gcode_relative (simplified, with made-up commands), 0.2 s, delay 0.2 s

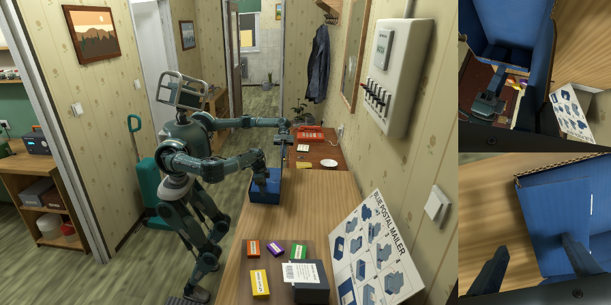R 463 -114 91, 17 10 -98, 0 99 10, 70. L 546 100 177, 0 -78 -63, 100 1 -1, 2. Base. Camera 587 -1223 856, -23 87 -44, 97 22 -7

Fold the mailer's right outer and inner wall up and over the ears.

T1 G91 G1 X1.8 Y-2.5 Z-14.6 A-0.8 B-7.7 C0.0 S70.1
T2 G91 G1 X0.0 Y0.0 Z0.0 A0.0 B0.0 C0.0 S0.1
